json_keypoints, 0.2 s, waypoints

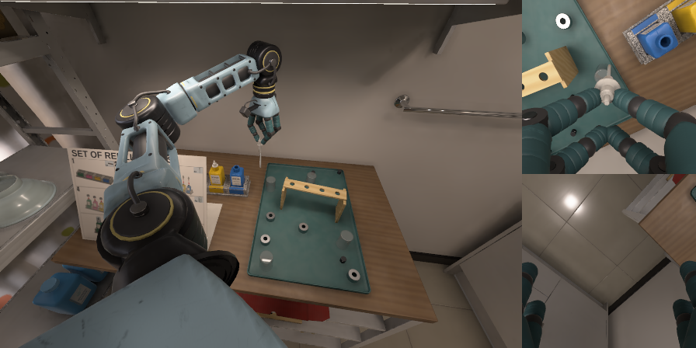R 536 -188 354, 0 0 -100, 0 100 0, 112, tips 19 -66 131, 19 66 131, -19 66 131, -19 -66 131. L 421 507 261, 0 -1 -100, -26 96 -1, 6, tips 18 10 130, 19 -13 130, -19 -7 131, -19 4 131. Base. Head 55 43. Camera 101 69 607, 42 60 -68, 82 -58 0
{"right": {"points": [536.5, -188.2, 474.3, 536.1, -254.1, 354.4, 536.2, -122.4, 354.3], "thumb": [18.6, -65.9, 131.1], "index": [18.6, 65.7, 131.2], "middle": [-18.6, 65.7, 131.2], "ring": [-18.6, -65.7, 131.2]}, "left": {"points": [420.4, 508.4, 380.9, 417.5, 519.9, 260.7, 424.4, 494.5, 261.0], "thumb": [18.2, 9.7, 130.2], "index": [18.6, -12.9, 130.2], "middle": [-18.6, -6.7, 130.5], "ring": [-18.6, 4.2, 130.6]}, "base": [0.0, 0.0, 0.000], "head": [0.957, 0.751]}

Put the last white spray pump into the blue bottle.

{"right": {"points": [536.3, -188.5, 474.3, 536.2, -254.4, 354.4, 536.2, -122.7, 354.3]}, "left": {"points": [384.3, 561.3, 378.8, 381.5, 570.5, 258.8, 386.9, 551.2, 258.9], "thumb": [18.2, 1.1, 126.6], "index": [18.6, 0.9, 124.8], "middle": [-18.6, 8.3, 123.1], "ring": [-18.6, -11.1, 123.1]}, "base": [0.0, 0.0, -0.001]}
